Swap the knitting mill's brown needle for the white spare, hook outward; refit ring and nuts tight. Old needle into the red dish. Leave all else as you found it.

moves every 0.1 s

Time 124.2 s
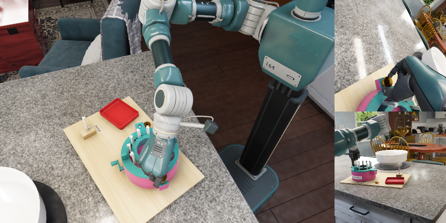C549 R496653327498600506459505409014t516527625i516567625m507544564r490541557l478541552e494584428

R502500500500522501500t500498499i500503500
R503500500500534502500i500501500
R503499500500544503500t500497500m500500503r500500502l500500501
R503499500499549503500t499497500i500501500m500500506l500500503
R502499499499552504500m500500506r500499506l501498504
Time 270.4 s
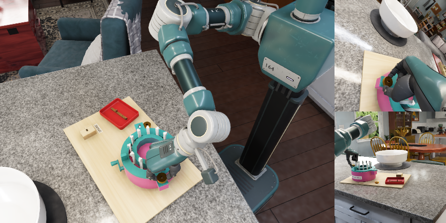C549 R497654327499600506400499491011t516529624i515565625m506545563r490543556l478542551e504583406

R502499500500513501500t501516495
hold
R501499500500501500500i503481494
hold
R502499500
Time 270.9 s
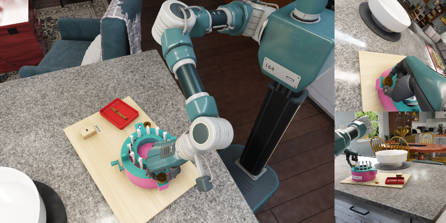C549 R497654327499600506400499503010t515530624i515565625m506545563r490543556l478542551e506584403

R502499500500501501500
R502499500500508501500
R502499500500515501500
R502499500500520501500
R502499500500520502500
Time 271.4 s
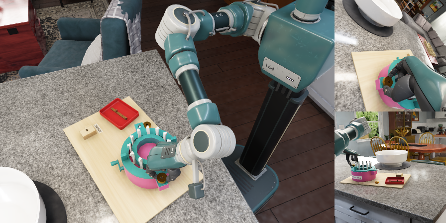C549 R497654327499600507403497525010t515530624i515565625m506545563r490543556l478542551e508585399

R502499500500513501500
hold
R502499500500501500500t502514496i503482494
hold
hold
R501499500500499501500t501511497i501486496
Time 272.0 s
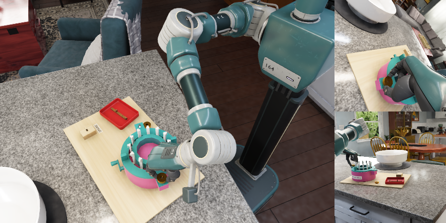C549 R497654327499600507405497533010t515530624i516566625m506545563r490543556l478542551e510586397

R501499500500497500500t500504499i500495499
R502499501500494500500t500499500i500501500
R502499501500489500500t500499500i501501500
R501499501500479499500t500498500i501501500
R500499501501469498500t500497500i500501500
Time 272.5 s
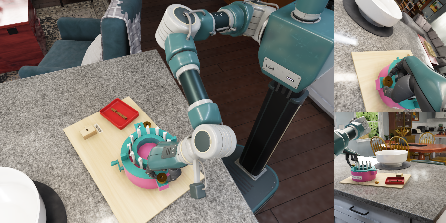C549 R497654327498600506401498515013t515528624i516568626m506545563r490543556l478542551e508584400

R500500501501459498500t500497500i500502500
R501500500501454497500
R501500501501451497500t500498500m500499505r500498503l500500502
R501499500500452497500t500498501i499501500m500498507r500498506l501498505
R501500500500462498500m500498507r500499505l501497504
